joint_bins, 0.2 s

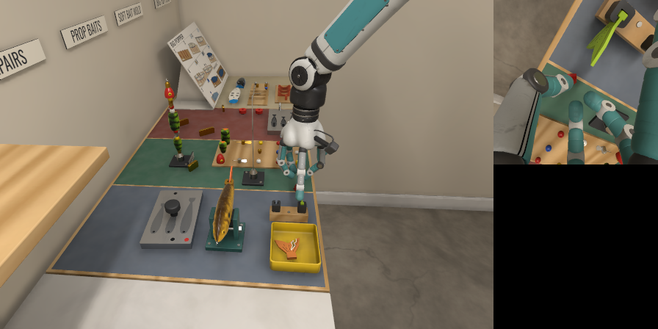R joints 12 35 106 6 39 -20, 569 -95 67, 0 6 -100, 100 5 1, 20, tips 0 -18 147, 110 -36 132, 10 14 146, -11 15 146, -112 -36 129. Torso joints 735. Base. Camera 368 517 529, 41 -72 -56, -88 -48 -3

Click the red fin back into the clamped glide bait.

131 134 124 133 127 142 34 128 128 128 128 128 128 128 128 128 128 128 128 128 128 129 128 128 128 128
